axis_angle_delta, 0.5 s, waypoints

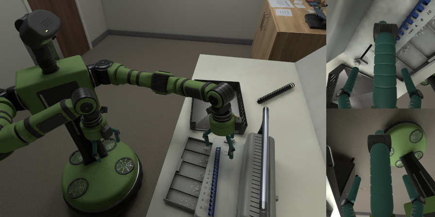R 405 81 126, 0 0 -100, 0 -100 0, 102. L 618 474 111, 18 8 -98, 26 -96 -3, 102. Camera 922 86 722, -67 33 -67, 48 88 -5

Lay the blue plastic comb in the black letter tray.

right position: 0.0 0.0 -1.3
left position: 0.0 0.0 -1.3
